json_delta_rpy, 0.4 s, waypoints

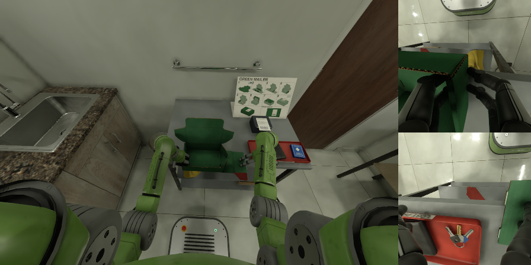R 472 -339 815, 0 -18 -98, -1 98 -18, 126, tips 18 -100 128, 18 102 129, -18 102 129, -18 -103 128. L 451 114 829, 13 -24 -96, 5 97 -23, 8, tips 18 11 144, 18 -14 145, -18 -13 146, -18 11 144. Base. Camera 106 4 1573, 61 3 -79, 5 -100 0

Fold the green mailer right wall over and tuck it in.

{"right": {"position": {"x": -1.1, "y": -0.8, "z": -4.8}, "rotation": {"roll": -1.7, "pitch": 0.2, "yaw": -0.2}, "thumb": {"thumb_x": 0.0, "thumb_y": -1.9, "thumb_z": -0.9}, "index": {"index_x": 0.0, "index_y": -0.2, "index_z": 0.0}, "middle": {"middle_x": 0.0, "middle_y": 0.7, "middle_z": -0.8}, "ring": {"ring_x": 0.0, "ring_y": -0.3, "ring_z": 0.5}}, "left": {"position": {"x": 0.3, "y": -0.3, "z": -0.1}, "grip": 0.30, "thumb": {"thumb_x": 0.0, "thumb_y": 15.2, "thumb_z": 1.7}, "index": {"index_x": 0.0, "index_y": -14.5, "index_z": 1.7}, "middle": {"middle_x": 0.0, "middle_y": -15.1, "middle_z": 0.6}, "ring": {"ring_x": 0.0, "ring_y": 15.4, "ring_z": 1.7}}, "base": {"forward": 0.1, "left": 0.1, "turn_left": 0.0}}
